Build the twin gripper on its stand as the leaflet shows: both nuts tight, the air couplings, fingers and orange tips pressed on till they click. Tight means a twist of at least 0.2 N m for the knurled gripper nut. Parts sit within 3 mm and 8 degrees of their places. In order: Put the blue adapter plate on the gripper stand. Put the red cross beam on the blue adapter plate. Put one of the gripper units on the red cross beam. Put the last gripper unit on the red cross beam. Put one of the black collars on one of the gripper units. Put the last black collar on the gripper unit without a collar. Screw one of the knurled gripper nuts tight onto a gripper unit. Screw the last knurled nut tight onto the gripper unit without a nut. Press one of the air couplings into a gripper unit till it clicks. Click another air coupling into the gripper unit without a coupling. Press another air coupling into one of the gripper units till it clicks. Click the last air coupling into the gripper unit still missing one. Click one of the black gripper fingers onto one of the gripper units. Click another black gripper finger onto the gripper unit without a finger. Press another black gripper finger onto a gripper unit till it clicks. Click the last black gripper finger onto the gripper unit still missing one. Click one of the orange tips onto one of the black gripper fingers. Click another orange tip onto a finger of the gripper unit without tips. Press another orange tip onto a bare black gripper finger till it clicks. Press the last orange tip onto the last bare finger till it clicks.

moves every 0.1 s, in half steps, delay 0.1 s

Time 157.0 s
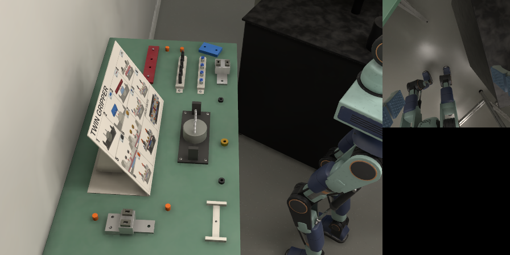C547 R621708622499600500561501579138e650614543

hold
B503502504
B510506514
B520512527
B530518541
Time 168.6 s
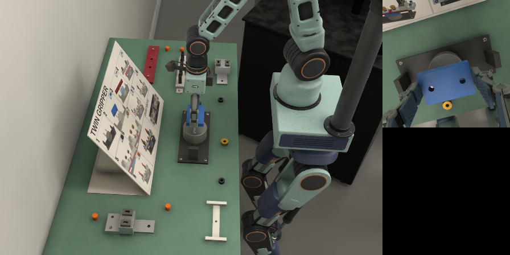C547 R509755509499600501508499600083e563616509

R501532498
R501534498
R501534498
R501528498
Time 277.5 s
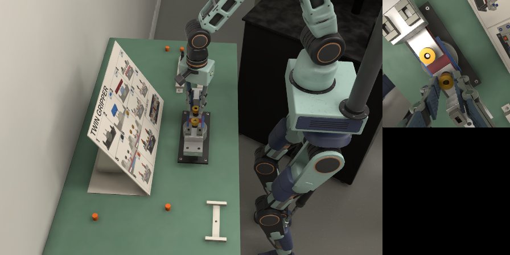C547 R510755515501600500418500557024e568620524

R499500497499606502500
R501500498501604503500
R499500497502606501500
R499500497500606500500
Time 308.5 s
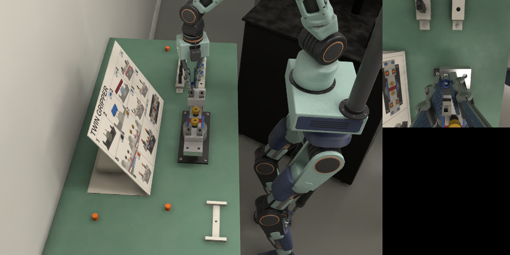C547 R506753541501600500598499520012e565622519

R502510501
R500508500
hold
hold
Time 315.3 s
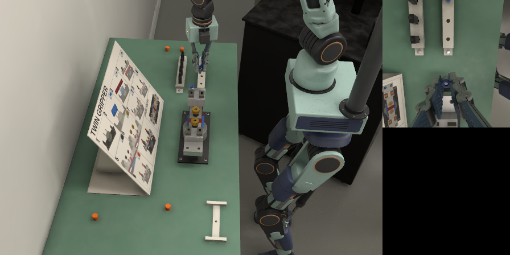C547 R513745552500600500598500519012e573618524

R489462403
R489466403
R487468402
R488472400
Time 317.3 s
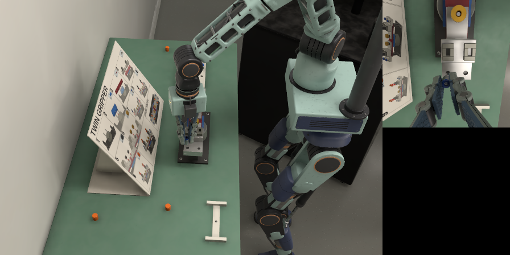C547 R502749476500600499598501519012e571627495

R505516502
R504518502
R502514501
R502512501
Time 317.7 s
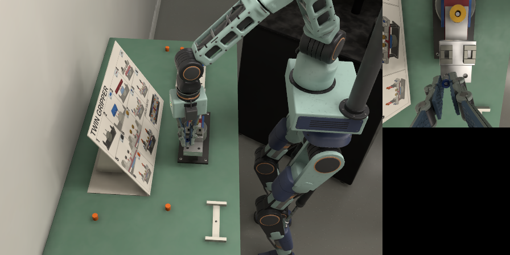C547 R503752476500600499598501519012e570627495

R500512500
R500510500
R500510500
hold
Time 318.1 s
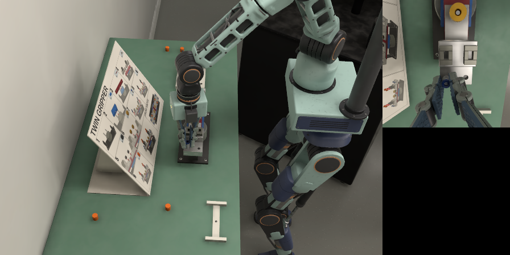C547 R503754476500600499598501519012e569628494

hold
R500512500
R500516500
R500520500
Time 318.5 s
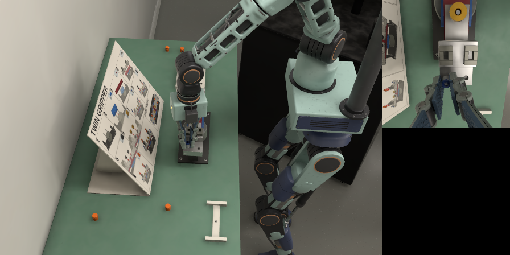C547 R503755476499600499598501519012e568628494

R500520500
R500520500
hold
hold
R500508500
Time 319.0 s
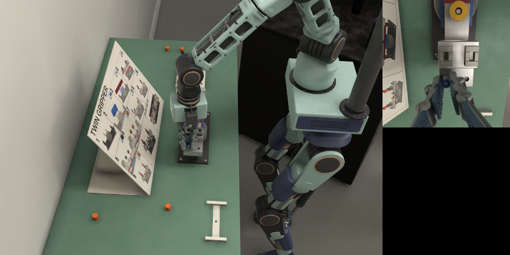C547 R503756476499600499598501519012e568629493

R500506500
R500502500
R500498500
R500496500
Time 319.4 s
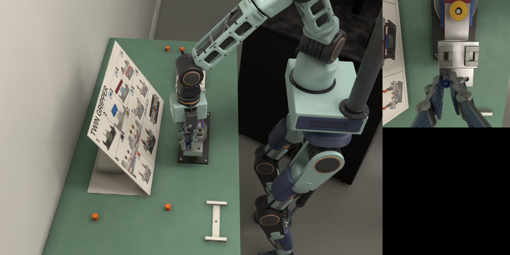C547 R503756476500600499598501519012e568629494

hold
hold
R500500500
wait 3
R500500500500500500510
R500500500500500500509
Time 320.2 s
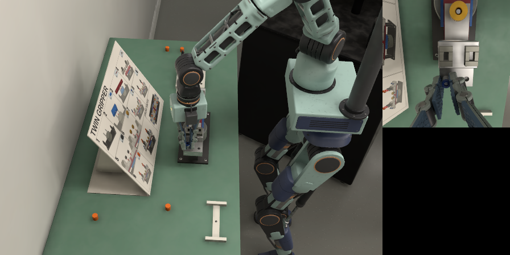C547 R503756476500600499598501519013e568629494

hold
hold
R500492500
R502472501
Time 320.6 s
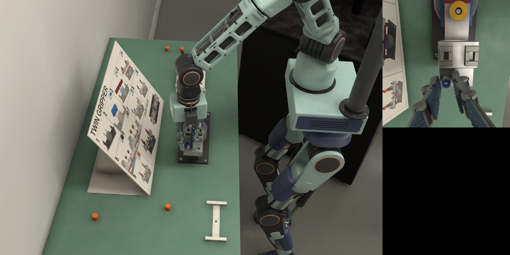C547 R503755476500600499598501519021e568629494

R501452507
R502440521
R503440543
R508452571
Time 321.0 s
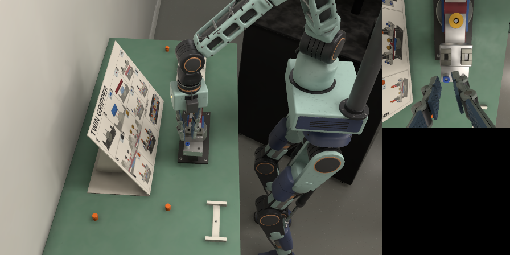C547 R503743481499600499598501520021e574623500

R509468596
R512482606
R513492609503502499508
R513500609
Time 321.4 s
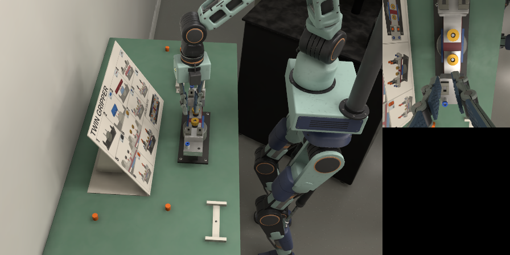C547 R506738503499600499598501519023e578618512

R512504606
R511508608
R513512609
R512514606
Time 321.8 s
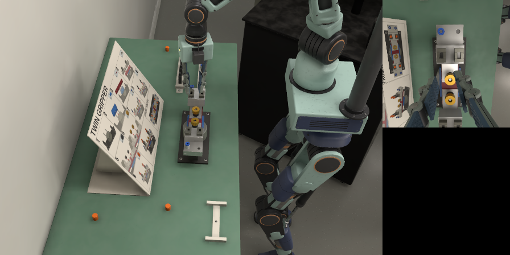C547 R509740527499600499598501519029e578617519

R512518606
R513520607
R513522607
R514524605
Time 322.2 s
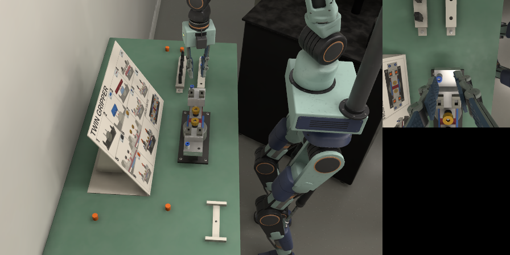C547 R511744551499600499598501519030e573618525

R513528607e456518520
R511528603
R511530602
R513534602
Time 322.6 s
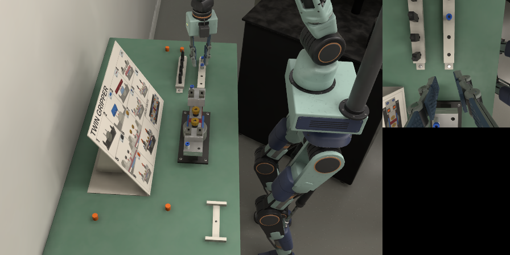C547 R514750574499600499598501519029e563622531

R513540598
R512546591
R510548575502498501500
R507546547
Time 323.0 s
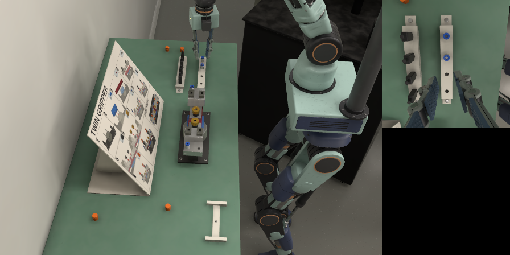C547 R516759592500600499598501519030e555627540

R503538523
R499518506
hold
hold
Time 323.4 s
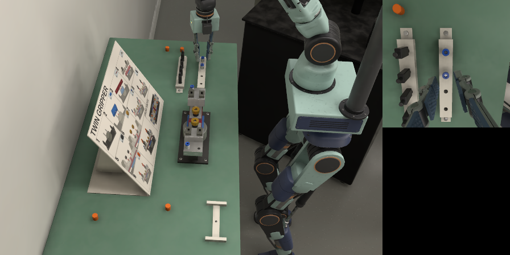C547 R517765597499600500598501520030e550632546

R500500500
R500510500
R498530499
R498546499
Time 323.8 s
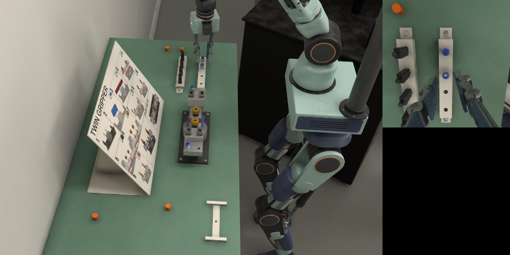C547 R517768596499600500598501520029e548633547

R498546499
R500534500
R500514500500500500500
hold
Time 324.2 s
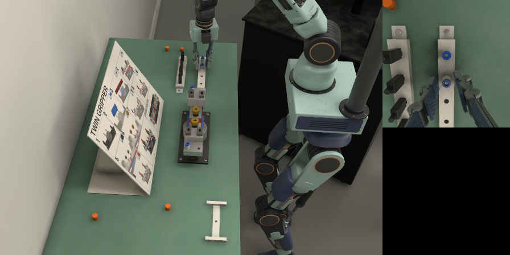C547 R517776596499600500598501519029e545637549

hold
R502500501500500500477
hold
R500500500
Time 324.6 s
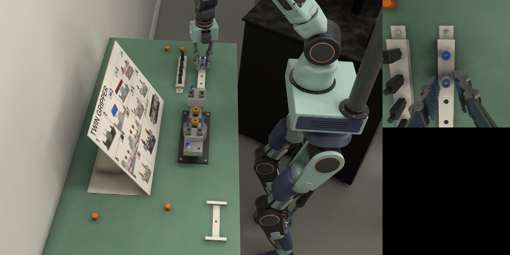C547 R517775597500600500598500520017e545637549

hold
hold
hold
hold
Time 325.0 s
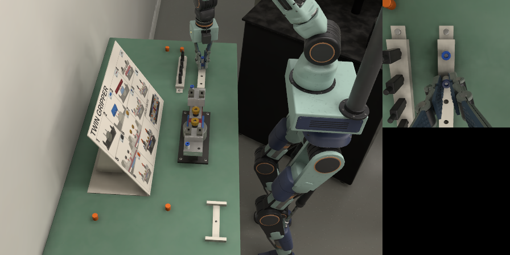C547 R517775596500600500598500520012e545637549

hold
R500482500
R499460497
R500440485
R500430471
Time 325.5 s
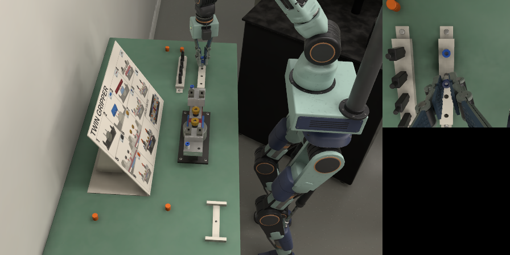C547 R517768595499600500598501520012e549632546

R500430447
R499440425
R498450411
R498456407
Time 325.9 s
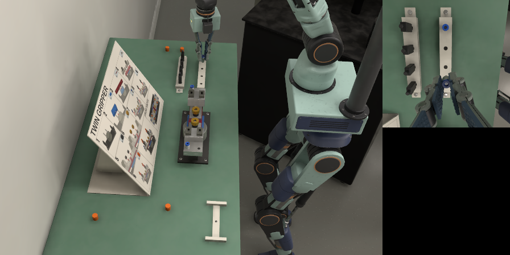C547 R516754580499600500598501520012e561623534

R498462403
R498468401
R498472401
R498478403
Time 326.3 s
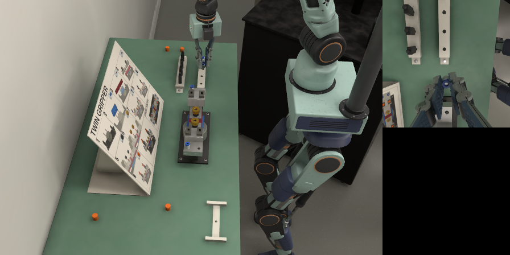C547 R516746558499600500598501520012e574617527

R498490411e526492477
R499504425498502499500
R498520451
R500532476498500499500
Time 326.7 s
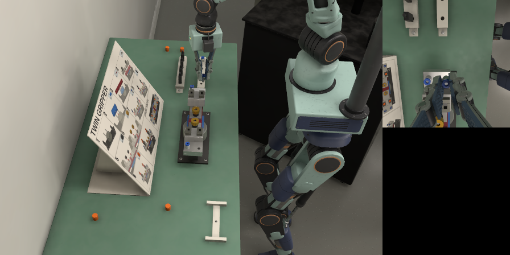C547 R516747542500600500598500519012e576617522

R500522491
hold
hold
hold
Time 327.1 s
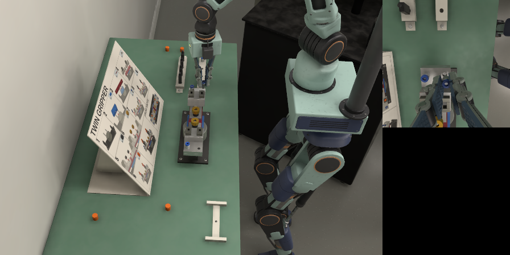C547 R516750541500600500598500519012e574618521

R497506501
R496512500
R496514500
R498512499
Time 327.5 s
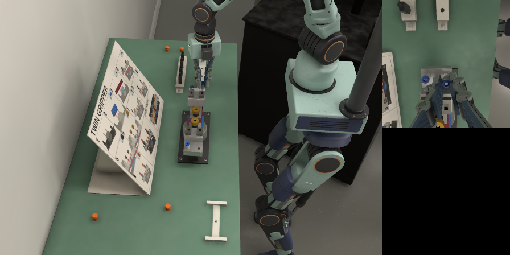C547 R515752541500600500598500519012e572618520

R500512500
R500512500
R500510500
R500508500
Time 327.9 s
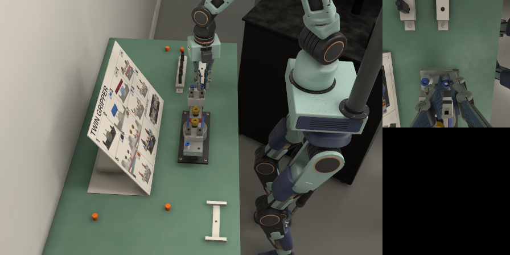C547 R515754541500600500598500519012e570619520

hold
hold
R500512500
R500518500
R500520500
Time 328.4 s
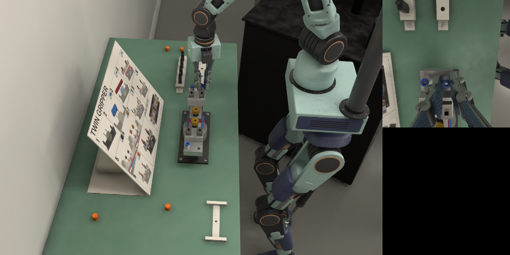C547 R515754541500600499598500519012e569620520

R500520500
hold
R500512500
hold
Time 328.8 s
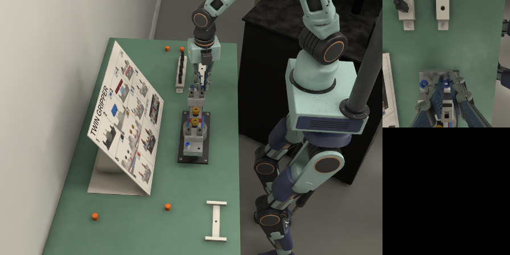C547 R515756541500600499598500519012e569620520

hold
R500510500
R500506500
R500502500
R500498500
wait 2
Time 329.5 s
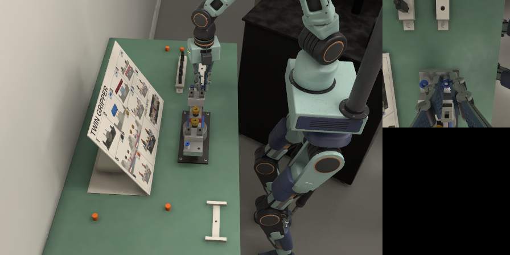C547 R515756541500600500598500519012e569620520

R500498500500500500510
R500498500500500500509
hold
hold
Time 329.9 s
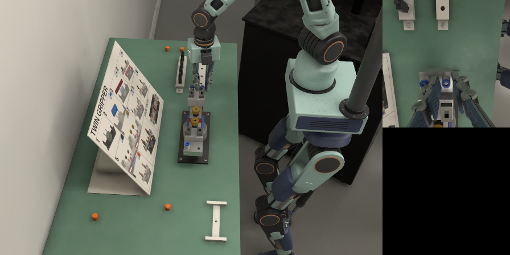C547 R515755541500600500598500519022e569620520

R500490500
R500470500
R502452505
R502442514
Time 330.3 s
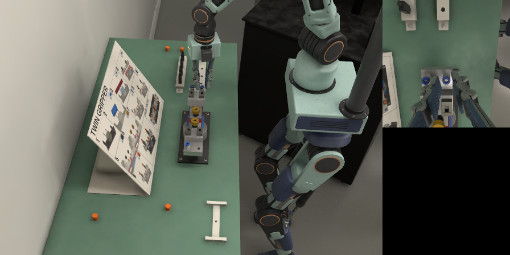C547 R515749542500600500598500519021e574618521

R502450534
R502466560
R501488586
R504506598
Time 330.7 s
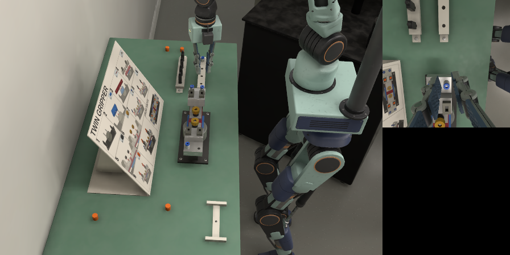C547 R516741554500600499598500519021e577616526

R504518605500500500508
R504524603
R503528602
R503530600
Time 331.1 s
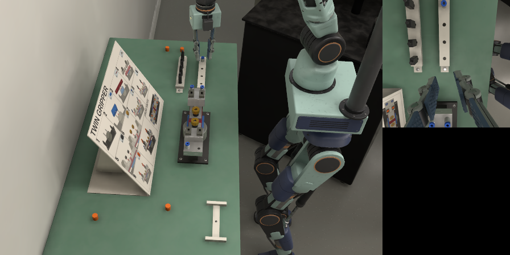C547 R516745574500600498598500519029e569619530

R503534600
R504538598
R503544591
R502552580502498501500
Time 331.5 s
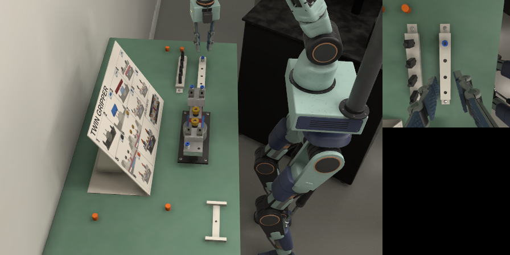C547 R517755599500600498598500519029e554628544

R502554560e460540541
R502550536e469532525
R501534513
hold
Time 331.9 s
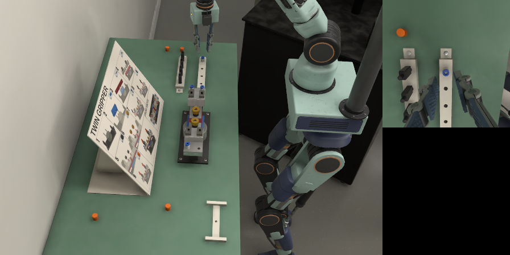C547 R517765608500600499598500520029e546636551

hold
hold
hold
R500524500
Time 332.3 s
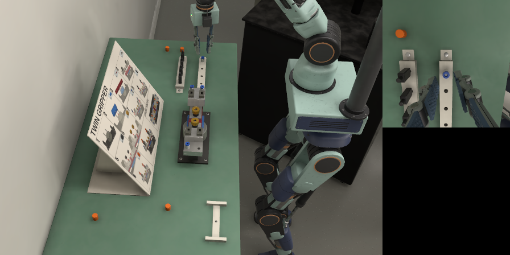C547 R517766608500600499598500520030e546636551

R498546499
R498550499
R500536500
R502520501
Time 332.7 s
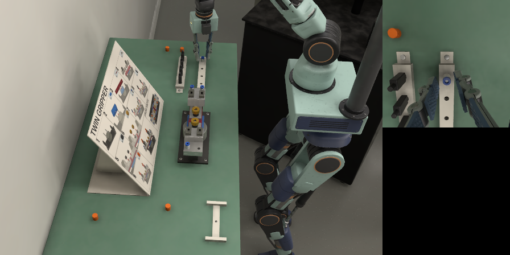C547 R517775608500600499598500520029e542640554

hold
R500500500
R500498500502502501477
R500500500
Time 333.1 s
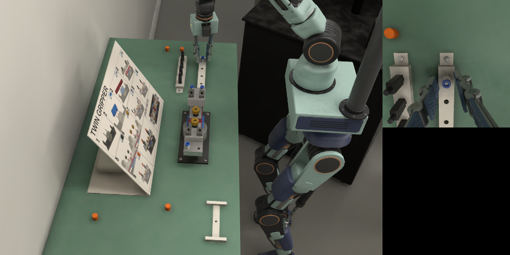C547 R517776608500600500598500519030e542641554

R500500500500500500500
hold
hold
hold
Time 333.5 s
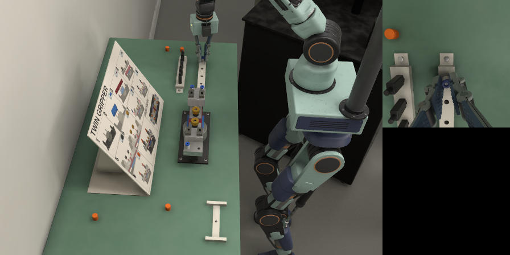C547 R517776608500600500598500519013e542641554

hold
hold
R501482498
R501460494
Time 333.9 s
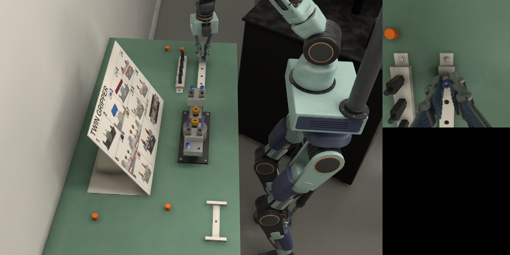C547 R517774608500600500598500519012e543640554

R499440478
R496434459
R496436437
R497444420
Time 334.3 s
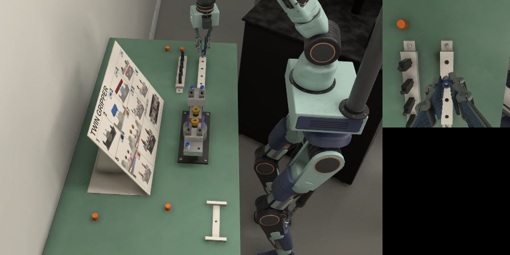C547 R517761599499600500598501519012e551631544

R496450411
R495456408
R495462404
R495464404
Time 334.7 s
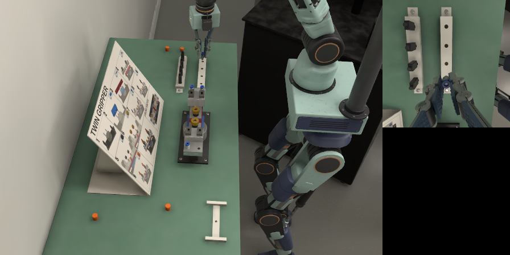C547 R516750578499600500598501519012e563622532

R495466404
R495468404
R495470404
R495470404
